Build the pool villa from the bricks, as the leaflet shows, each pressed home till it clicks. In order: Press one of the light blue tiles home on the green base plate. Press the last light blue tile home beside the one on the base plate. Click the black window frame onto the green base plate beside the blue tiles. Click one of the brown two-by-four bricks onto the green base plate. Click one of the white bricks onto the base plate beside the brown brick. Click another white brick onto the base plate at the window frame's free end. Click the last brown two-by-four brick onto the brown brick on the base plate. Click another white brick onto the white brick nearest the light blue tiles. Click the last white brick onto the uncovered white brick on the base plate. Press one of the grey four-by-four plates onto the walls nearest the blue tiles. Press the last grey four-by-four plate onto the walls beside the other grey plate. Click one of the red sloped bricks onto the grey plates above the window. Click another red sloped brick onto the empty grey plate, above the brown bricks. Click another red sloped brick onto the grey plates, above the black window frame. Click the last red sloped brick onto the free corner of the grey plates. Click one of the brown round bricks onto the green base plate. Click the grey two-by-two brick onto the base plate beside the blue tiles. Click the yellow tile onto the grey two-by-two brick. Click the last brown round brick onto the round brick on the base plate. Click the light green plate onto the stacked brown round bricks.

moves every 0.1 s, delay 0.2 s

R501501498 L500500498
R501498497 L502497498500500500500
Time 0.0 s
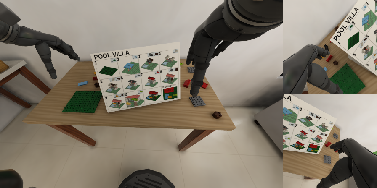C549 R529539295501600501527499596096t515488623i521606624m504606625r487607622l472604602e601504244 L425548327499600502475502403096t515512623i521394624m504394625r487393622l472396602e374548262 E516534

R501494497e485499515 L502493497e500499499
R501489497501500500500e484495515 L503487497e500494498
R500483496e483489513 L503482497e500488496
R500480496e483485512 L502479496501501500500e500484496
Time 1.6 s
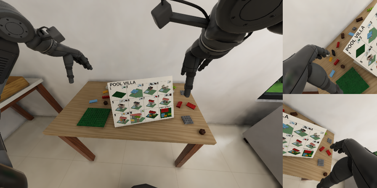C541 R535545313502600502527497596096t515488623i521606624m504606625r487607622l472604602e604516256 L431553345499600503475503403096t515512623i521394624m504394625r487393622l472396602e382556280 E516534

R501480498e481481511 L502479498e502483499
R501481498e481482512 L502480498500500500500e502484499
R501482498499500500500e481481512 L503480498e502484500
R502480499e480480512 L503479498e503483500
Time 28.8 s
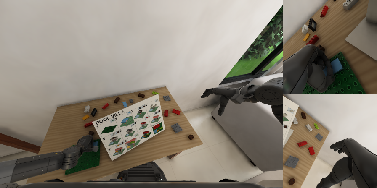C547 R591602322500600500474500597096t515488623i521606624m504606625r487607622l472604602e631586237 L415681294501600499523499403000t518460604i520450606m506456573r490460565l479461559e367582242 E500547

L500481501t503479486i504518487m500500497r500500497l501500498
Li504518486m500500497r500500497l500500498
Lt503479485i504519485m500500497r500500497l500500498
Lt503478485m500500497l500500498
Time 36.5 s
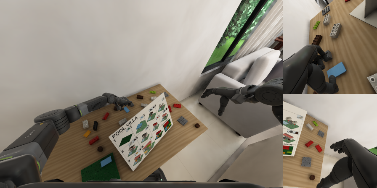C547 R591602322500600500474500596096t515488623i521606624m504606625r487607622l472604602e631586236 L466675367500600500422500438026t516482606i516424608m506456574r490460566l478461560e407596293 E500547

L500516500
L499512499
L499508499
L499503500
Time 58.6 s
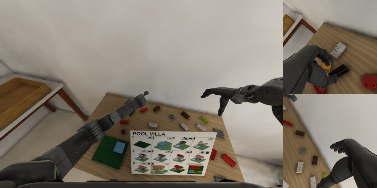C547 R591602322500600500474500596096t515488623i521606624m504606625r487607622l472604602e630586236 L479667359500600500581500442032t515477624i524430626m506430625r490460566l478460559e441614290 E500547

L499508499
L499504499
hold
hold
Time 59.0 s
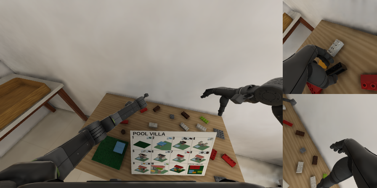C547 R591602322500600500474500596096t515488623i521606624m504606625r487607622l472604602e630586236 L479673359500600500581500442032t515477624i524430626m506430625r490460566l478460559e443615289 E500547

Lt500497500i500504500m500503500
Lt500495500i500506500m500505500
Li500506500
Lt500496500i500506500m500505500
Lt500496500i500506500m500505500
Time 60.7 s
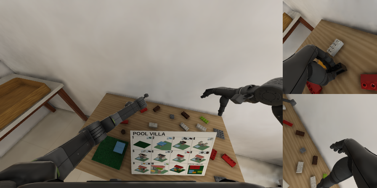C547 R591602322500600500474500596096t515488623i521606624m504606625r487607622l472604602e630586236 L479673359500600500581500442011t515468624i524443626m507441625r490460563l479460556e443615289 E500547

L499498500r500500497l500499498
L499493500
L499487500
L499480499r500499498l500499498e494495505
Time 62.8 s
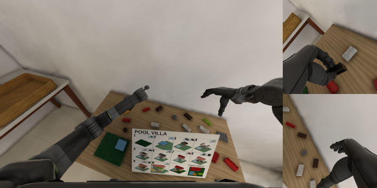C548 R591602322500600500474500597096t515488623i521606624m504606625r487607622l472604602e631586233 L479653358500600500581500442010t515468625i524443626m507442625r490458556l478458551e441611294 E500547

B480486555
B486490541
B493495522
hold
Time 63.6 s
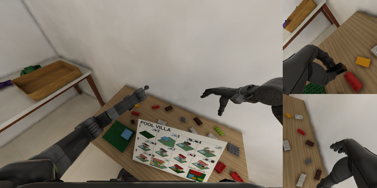C548 R591602322500600500474500596096t515488623i521606624m504606625r487607622l472604602e631586236 L479653359500600500581500442010t515468625i524443626m507442625r490458556l478458551e439611293 E500547

hold
hold
hold
L498498499
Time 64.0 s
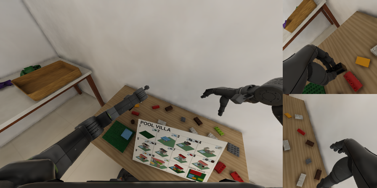C547 R591602322500600500474500597096t515488623i521606624m504606625r487607622l472604602e630586236 L479653359500600500581500442010t516468625i525443626m507442625r490458556l478458551e439611293 E500547

L496492495500502500500
L492486490500505500500
L484490480500510500500
L476498471500515500500
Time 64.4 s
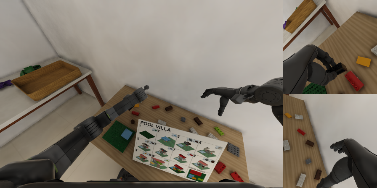C548 R591602322500600500474500596096t515488623i521606624m504606625r487607622l472604602e630586236 L478651358499600500580501440010t516468625i525443626m507442625r490457556l478458551e438611293 E500547

L472504466500518500500
L471506465500519500500
L473506465499518499500e449499473
L473506465499518499500
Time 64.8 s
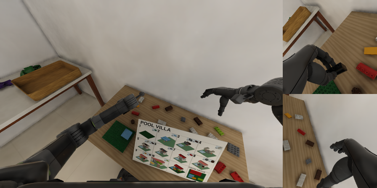C547 R591602322500600500474500596096t515488623i521606624m504606625r487607622l472604602e631586236 L469650346499600501565501424010t516468625i525443626m507442625r490457556l478458551e422614286 E500547

L473506466500518500500
L473507466500518500500
L473507466500518500500
L474506467499518500500
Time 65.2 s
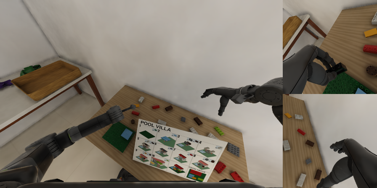C547 R591602322500600500474500596096t515488623i521606624m504606625r487607622l472604602e631586236 L458653332500600501543501410010t516468625i525443626m507442625r490457556l478458551e401612273 E500547

L475506467499518500500e458470469
L477506468500518499500
L481505471500518499500
L485505473500518500500
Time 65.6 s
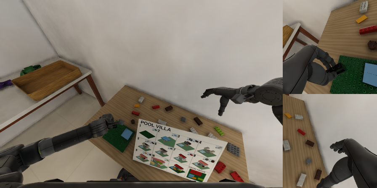C547 R591602322500600500474500597096t515488623i521606624m504606625r487607622l472604602e631586236 L447656318500600500518500402010t516468625i525443626m507442625r490457556l478458551e383603260 E500547

L491505477500518500500
L496505480499518500500
L506503486500518500500
L516502491500518499500
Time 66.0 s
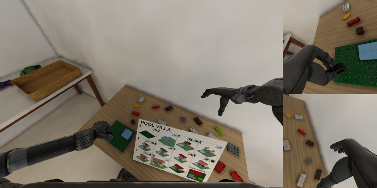C547 R591602322500600500474500596096t515488623i521606624m504606625r487607622l472604602e631586237 L442658307500600500491500400010t516468625i525443626m507442625r490457556l478458551e372591249 E500547

L528504499500518499500
L536507505499518500500
L532512506500514500500
L523517504500509500500
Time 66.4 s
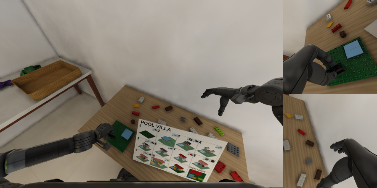C547 R591602322500600500474500596096t515488623i521606624m504606625r487607622l472604602e631586237 L451660304500600500466500406010t516468625i525443626m507442625r490457556l478458551e371590249 E500547

L511518502500504500500
L503514501e505505504
L499508500t503483494m499506497e501500502
Le500500501
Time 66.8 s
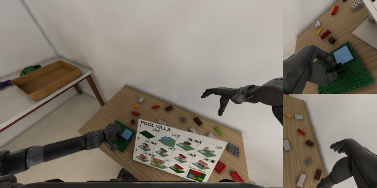C547 R591602322500600500474500596096t515488623i521606624m504606625r487607622l472604602e631586236 L459667305500600500455500411010t516468625i525443626m507442625r490457556l478458551e377598254 E500547

L500500500
hold
hold
hold
L500500501
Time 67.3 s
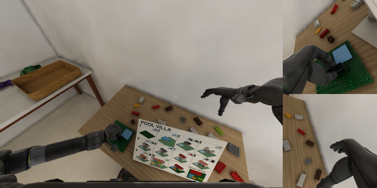C547 R591602322500600500474500596096t515488623i521606624m504606625r487607622l472604602e631586237 L459668305500600500455500411010t516468624i525443626m506442625r490457556l478458551e377598255 E500547

L500500502
hold
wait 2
L499503501500503500500
L499506501500505500500
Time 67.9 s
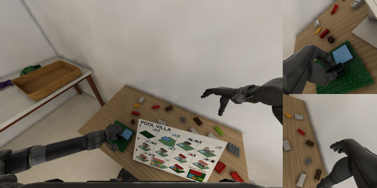C547 R591602322500600500474500596096t515488623i521606624m504606625r487607622l472604602e631586236 L459668306500600500455500411010t516468624i525443626m506442625r490457556l478458551e377598255 E500547

L499507501
L499505501
hold
hold
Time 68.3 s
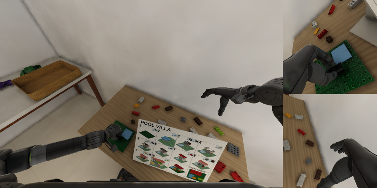C547 R591602322500600500474500596096t515488623i521606624m504606625r487607622l472604602e631586236 L459670306500600500451500413010t516468624i525443626m506442625r490457556l478458551e377598255 E500547

L498502498500499500500
L497502497500498500500
hold
L498501499499499500500
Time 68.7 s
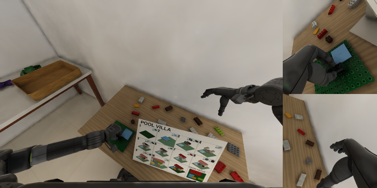C547 R591602322500600500474500596096t515488623i521606624m504606625r487607622l472604602e631586237 L459670306500600500451500413010t516468624i525443626m506442625r490457556l478458551e377598255 E500547

hold
hold
Lt502487496i498508497m500505498
Lt500496499i499503499m500502499
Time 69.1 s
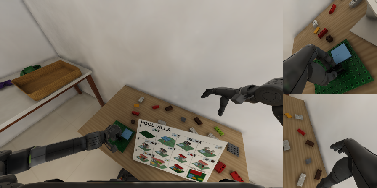C547 R591602322500600500474500596096t515488623i521606624m504606625r487607622l472604602e631586237 L459670305500600500453500412010t516468624i525443626m506442625r490457556l478458551e377598254 E500547

Lt500501500i500499500m500499500
Lt500501500i500499500m500499500
Lt500501500i500498500m500498500
L499500500t500502500i500498500m500497500
Lt500506500i500493500m500494500r500501501l500501501
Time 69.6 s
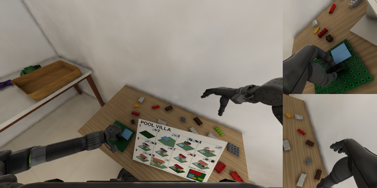C547 R591602322500600500474500596096t515488623i521606624m504606625r487607622l472604602e631586237 L458671305500600500453500412014t516470624i525441626m506440625r490457556l478458551e377598254 E500547

Lt500505500i499492499r500501504
Lt499502500i499494499l501502505
Lt499499500r500501507l501501503
Li499500500l501501506
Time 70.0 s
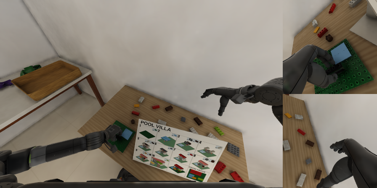C547 R591602322500600500474500596096t515488623i521606624m504606625r487607622l472604602e631586237 L458671305500600500453500412025t516475624i525434626m506434625r490459558l478459552e377598254 E500547

L500498500r500501505
L500496500r500500502l500501504
L499491501r500500501l500500502
L499488501r500500501
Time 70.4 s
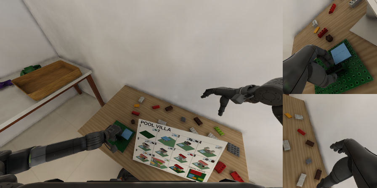C547 R591602322500600500474500596096t515488623i521606624m504606625r487607622l472604602e631586236 L459670305500600500453500412024t515473624i523433625m506434625r490460565l479461558e377598254 E500547

L499490501
L500495499
L498496496497501502500
L495495493494503504500
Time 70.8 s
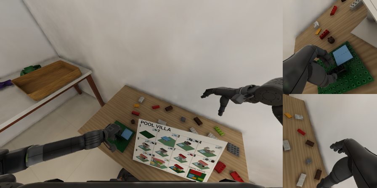C547 R591602322500600500474500596096t515488623i521606624m504606625r487607622l472604602e631586237 L458666305500600500453500412024t515473624i523433625m506434625r490460566l478461560e376597255 E500547

L494494492492504504500
L495495492492503504500
L497501495495502503500
L499508498
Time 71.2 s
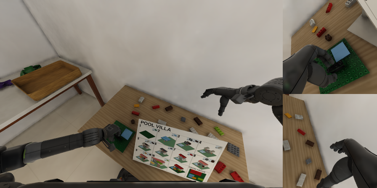C547 R591602322500600500474500596096t515488623i521606624m504606625r487607622l472604602e631586237 L457665302495600492450490414024t515473624i523433625m506434625r490460566l478461560e375594256 E500547

L500511500499500500500
L500510500499500500500
L498511499
L497512499499500501500i501497501
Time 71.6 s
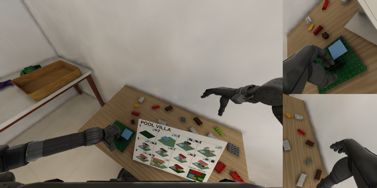C547 R591602322500600500474500596096t515488623i521606624m504606625r487607622l472604602e631586237 L456667301493599489449487415023t515473624i523436625m506435625r490460566l478461560e376595257 E500547

L497513498i501495502m500497502
L496514497i502493503
L496514496497499502500i502491503m501494503
L495515495i502489504m501493503
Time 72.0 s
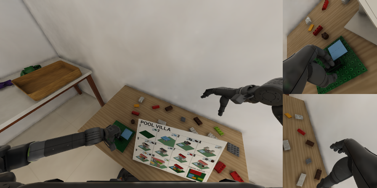C547 R591602322500600500474500596096t515488623i521606624m504606625r487607622l472604602e630586237 L457668302493599490448488415019t515473624i523440623m506438623r490460566l478461560e376596258 E500547

Li502487504m501492504
L495514495i502486504m501491504
L495510495497500501500i503485504m501490504
L495504495498500500500i503485504m500490504
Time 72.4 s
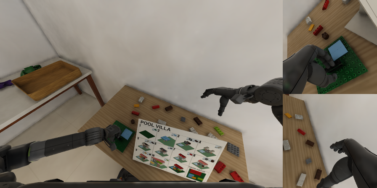C547 R591602322500600500474500596096t515488623i521606624m504606625r487607622l472604602e630586237 L457668302493599490449488415019t515473624i523440623m506438624r490460566l478461560e376596258 E500547

L496495496501500499500i503485503m500491503
L498486498505500497500i502487502
L500478500508500495500i501495500m500499500
L499476499508500495500i498507499m500505499
